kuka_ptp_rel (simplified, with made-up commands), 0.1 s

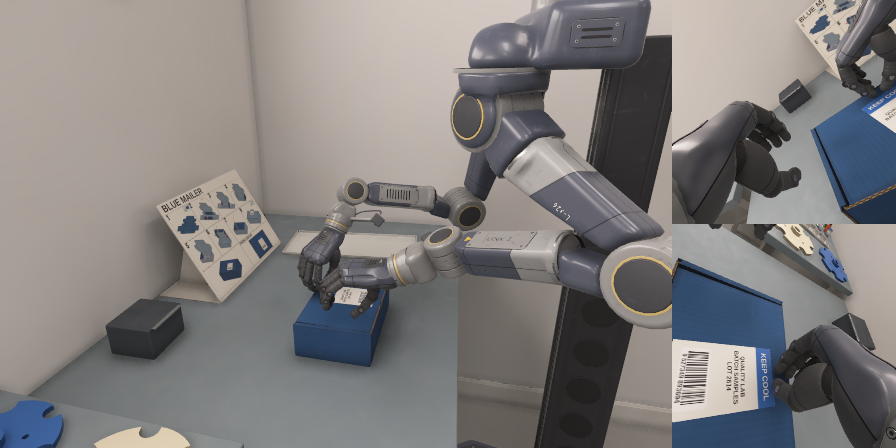R joints -11 23 -25 79 32 -68 -41, 441 90 894, 4 0 -100, 28 96 1, 6, tips 15 38 122, 21 59 124, 4 61 124, -12 63 122, -28 65 109. L joints -39 -55 11 128 -57 -37 82, 322 238 953, 42 6 -91, -89 -14 -42, 36, tips 15 -21 124, 21 -73 125, 4 -72 125, -13 -73 121, -28 -75 109. Torso joints 696. Base. Camera 12 894 1388, 41 -84 -35, -90 -43 -3

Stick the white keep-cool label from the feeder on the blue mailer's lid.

R: PTP_REL {A1 0.27, A2 -1.95, A3 -0.18, A4 2.35, A5 -0.90, A6 -0.49, A7 0.32}
R: GRIP(15.8)
L: PTP_REL {A1 -0.06, A2 -0.03, A3 0.10, A4 -0.03, A5 0.05, A6 0.05, A7 0.06}
